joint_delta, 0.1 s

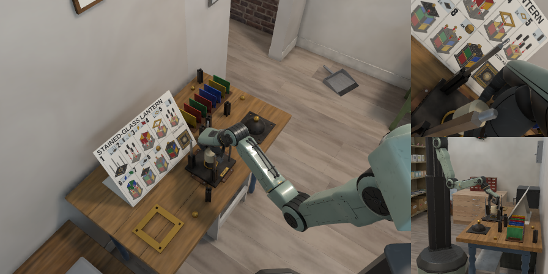R joints -33 16 90 5 -69 -21, 575 353 108, 11 -9 -99, 63 77 0, 27, tips 20 24 148, 20 87 150, 8 54 76, -13 52 68. Torso joints 747. Base. Camera -252 419 1285, 61 -3 -79, -5 -100 1

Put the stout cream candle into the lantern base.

R504495477508530487485t502516497i502485497m500499501r500499500 B500500500
